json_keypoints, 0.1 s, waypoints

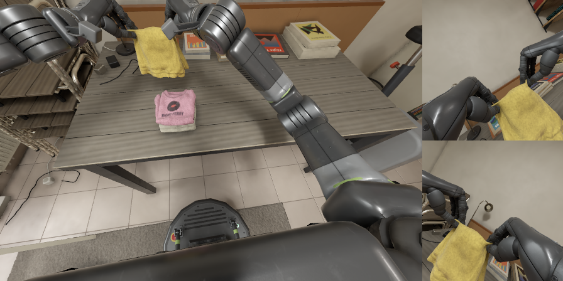R 654 29 1041, 56 40 -73, 71 24 67, 0, tips 16 41 124, 23 54 127, 6 42 123, -12 47 121, -28 48 109. L 654 143 1042, 56 -40 -73, -71 23 -67, 1, tips 17 -37 125, 21 -53 127, 3 -52 126, -12 -47 122, -28 -49 109. Base. Head -9 52. Camera 148 -10 1251, 47 -9 -88, -15 -99 3
{"right": {"points": [587.4, -19.1, 1128.8, 647.2, 26.4, 1034.7, 661.3, 31.1, 1048.1], "thumb": [15.9, 41.4, 123.7], "index": [22.6, 53.8, 126.7], "middle": [5.8, 41.9, 122.6], "ring": [-12.3, 46.8, 121.4], "little": [-27.8, 48.5, 109.3]}, "left": {"points": [586.9, 190.9, 1129.3, 646.9, 145.3, 1035.3, 661.6, 140.6, 1049.3], "thumb": [16.8, -36.8, 124.8], "index": [21.0, -53.3, 126.5], "middle": [2.9, -51.9, 125.8], "ring": [-12.4, -46.7, 122.0], "little": [-28.1, -49.3, 109.0]}, "base": [0.0, 0.0, 0.000], "head": [-0.150, 0.902]}

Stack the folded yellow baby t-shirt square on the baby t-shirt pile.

{"right": {"points": [587.3, -19.3, 1126.6, 647.1, 26.4, 1032.5, 661.5, 31.2, 1046.2], "thumb": [19.9, 75.5, 104.3], "index": [18.5, 29.1, 114.9], "middle": [5.1, 36.6, 119.1], "ring": [-12.3, 46.7, 121.4], "little": [-27.7, 48.4, 109.3]}, "left": {"points": [588.9, 190.8, 1127.3, 649.1, 145.0, 1033.6, 663.2, 140.4, 1047.0], "thumb": [19.9, -73.8, 105.4], "index": [18.7, -29.0, 114.9], "middle": [4.6, -41.0, 119.5], "ring": [-12.4, -47.4, 121.9], "little": [-28.0, -49.3, 109.0]}, "base": [-0.4, 0.1, 0.000]}
